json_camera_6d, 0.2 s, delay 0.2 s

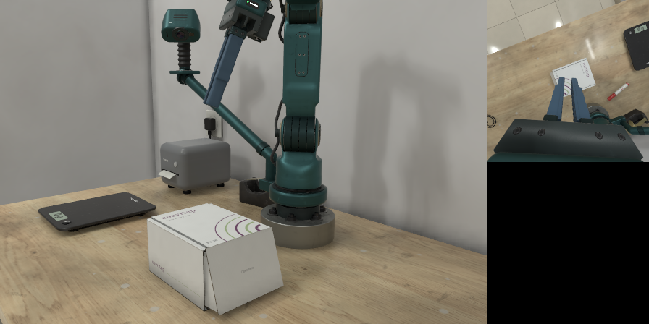R -42 -90 576, -34 94 8, -26 -17 95, 13. Camera 318, 0 -98 -21
{"arm": {"position": [-0.042, -0.090, 0.576], "rotation": [-0.905, -0.303, -0.300, -0.257, -0.172, 0.951], "gripper": 0.013}}

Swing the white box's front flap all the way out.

{"arm": {"position": [-0.056, -0.059, 0.517], "rotation": [-0.945, -0.324, 0.046, 0.092, -0.127, 0.988], "gripper": 0.000}}
